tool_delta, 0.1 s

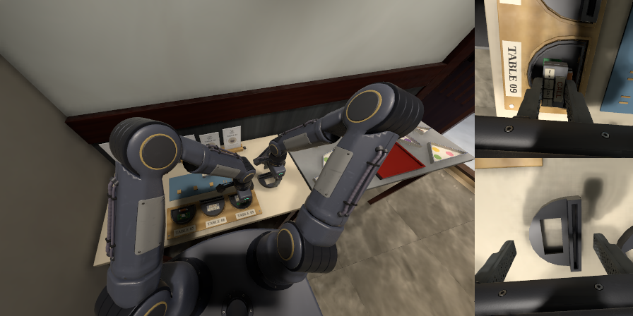R 161 667 396, -1 100 0, -31 0 95, 96. L 17 670 289, 0 100 0, -27 0 96, 27. Base. Camera 727, 0 80 60, 100 0 0

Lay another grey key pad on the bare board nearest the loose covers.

R493502500500499499500 L495496506500499500495 B500500500
